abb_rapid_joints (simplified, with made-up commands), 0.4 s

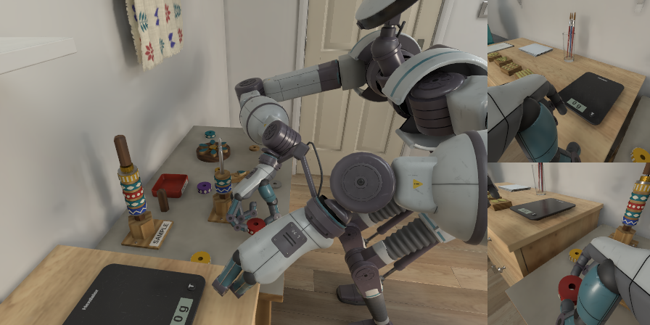R joints 108 11 -92 118 36 -68 105, 524 320 62, -16 46 -87, 95 32 -1, 26, tips 24 26 134, 25 90 135, 9 54 85. L joints 96 114 -69 131 60 -45 96, 544 556 183, 37 -33 -87, -66 -75 1, 36, tips 23 -19 141, 23 -97 143, 8 -54 93. Torso joints 334. Camera 516 907 605, 5 -86 -50, -100 -5 -2
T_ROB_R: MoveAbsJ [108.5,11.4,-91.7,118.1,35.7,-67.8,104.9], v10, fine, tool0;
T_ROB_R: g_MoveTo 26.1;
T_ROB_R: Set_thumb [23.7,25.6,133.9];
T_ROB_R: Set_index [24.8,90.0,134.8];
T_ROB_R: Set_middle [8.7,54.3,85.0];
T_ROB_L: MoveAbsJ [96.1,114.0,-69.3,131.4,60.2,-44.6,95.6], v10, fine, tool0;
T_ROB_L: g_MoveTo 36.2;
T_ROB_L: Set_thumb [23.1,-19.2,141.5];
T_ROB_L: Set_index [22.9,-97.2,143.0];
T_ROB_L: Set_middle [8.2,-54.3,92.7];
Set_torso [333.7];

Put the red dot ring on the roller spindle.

T_ROB_R: MoveAbsJ [115.1,15.3,-85.4,120.9,45.6,-70.6,103.3], v300, fine, tool0;
T_ROB_R: g_MoveTo 11.3;
T_ROB_R: Set_thumb [24.6,33.5,131.4];
T_ROB_R: Set_index [25.8,82.0,132.4];
T_ROB_R: Set_middle [8.7,54.8,79.6];
T_ROB_L: MoveAbsJ [96.1,114.0,-69.2,131.5,60.3,-44.6,95.6], v10, fine, tool0;
T_ROB_L: g_MoveTo 36.1;
T_ROB_L: Set_thumb [23.2,-19.1,141.5];
T_ROB_L: Set_index [23.0,-97.9,143.8];
T_ROB_L: Set_middle [8.3,-54.8,92.9];
